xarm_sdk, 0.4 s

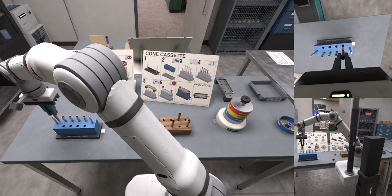R 401 527 190, 0 0 -100, 5 100 0, 10. Base. Camera 3 145 684, 68 -4 -73, -6 -100 0
arm.set_servo_cartesian([401.4, 527.4, 189.8, -179.9, 0.1, 177.3])
arm.set_gripper_position(81)
base.move(0.0, 0.0, 0.0)

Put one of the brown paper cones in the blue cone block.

arm.set_servo_cartesian([400.5, 527.2, 182.8, -180.1, 0.2, 177.4])
arm.set_gripper_position(65)
